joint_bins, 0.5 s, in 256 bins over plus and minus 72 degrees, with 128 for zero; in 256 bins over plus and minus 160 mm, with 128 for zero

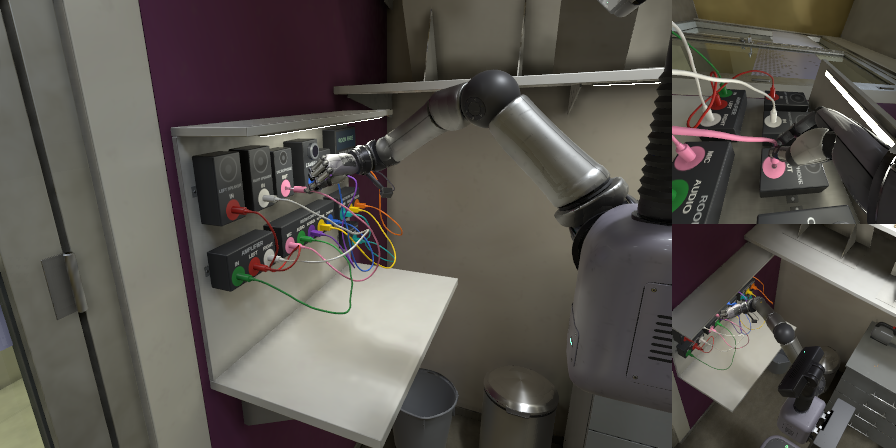R joints 141 3 -32 83 -78 81 21, 624 -208 350, 77 26 -58, 6 88 46, 0, tips 12 32 105, 14 45 106, 5 37 54, -9 36 48. Torso joints 802. Base. Camera 192 539 534, 43 -85 -30, -90 -44 -4

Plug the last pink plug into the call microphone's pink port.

122 130 129 117 128 126 133 0 128 130 127 129 126 127 128 128 128 128 128 128 128 128 128 128
